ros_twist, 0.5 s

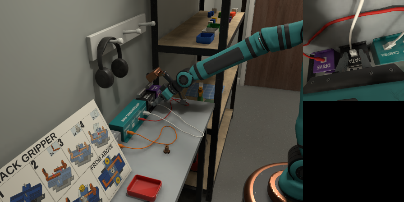R 780 85 43, 71 11 -69, -15 99 0, 34. Camera 157 1160 682, 46 -76 -45, -86 -50 -3

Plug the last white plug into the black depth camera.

twist: {linear: {x: -0.081, y: -0.012, z: 0.122}, angular: {x: 0.00, y: 0.00, z: 0.00}}
gripper: {position: 0.034}
